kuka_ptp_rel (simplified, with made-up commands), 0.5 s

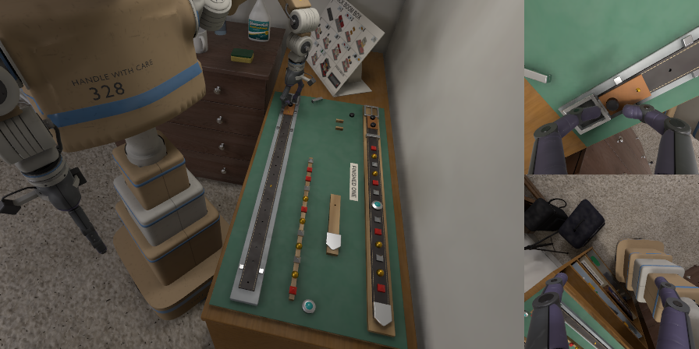R joints 129 35 -116 130 -68 21 3, 308 -236 214, 0 1 -100, -100 1 0, 126, tips 0 -74 146, 0 74 147. L joints 57 112 -91 121 -56 -5 -164, 120 555 52, 0 0 -100, 16 -99 0, 28, tips 0 23 130, 0 -22 131. Torso joints 514. Base. Camera 772 -194 757, -47 45 -76, 65 76 4

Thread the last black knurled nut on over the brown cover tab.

R: PTP_REL {A1 0.24, A2 -0.02, A3 0.27, A4 0.69, A5 0.03, A6 0.00, A7 0.75}
L: PTP_REL {A1 -0.01, A2 0.43, A3 -0.42, A4 0.03, A5 0.55, A6 0.08, A7 -0.47}
SET_base({forward -15.3, left 17.4, turn_left -1.81})
